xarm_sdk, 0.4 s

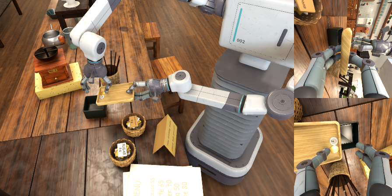R 609 -514 932, 9 -13 -99, 58 -80 16, 65, tips 0 -42 145, 12 40 147, -12 40 147. L 531 -384 919, 57 -78 -26, 16 -21 97, 0, tips 0 9 145, 12 -8 146, -12 -8 146. Camera 1017 95 1592, -54 -43 -72, -59 81 -4
right.set_servo_cartesian([609.4, -513.6, 932.0, 171.0, 0.0, 35.7])
right.set_gripper_position(438)
right.move_thumb(0.0, -41.7, 145.5)
right.move_index(11.5, 40.4, 146.8)
right.move_middle(-11.5, 40.4, 146.8)
left.set_servo_cartesian([531.1, -383.8, 919.2, 105.0, 0.2, 36.3])
left.set_gripper_position(1)
left.move_thumb(0.0, 9.0, 144.7)
left.move_index(11.5, -8.1, 145.9)
left.move_middle(-11.5, -8.2, 145.9)

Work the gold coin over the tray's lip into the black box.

right.set_servo_cartesian([606.2, -515.9, 928.9, 170.7, -0.2, 35.8])
right.set_gripper_position(439)
right.move_thumb(0.0, -41.4, 145.5)
right.move_index(11.5, 40.7, 146.8)
right.move_middle(-11.5, 40.7, 146.8)
left.set_servo_cartesian([530.8, -383.9, 919.7, 104.9, 0.2, 36.3])
left.set_gripper_position(0)
left.move_thumb(0.0, -9.8, 135.2)
left.move_index(11.5, 12.2, 135.2)
left.move_middle(-11.5, 12.8, 134.5)
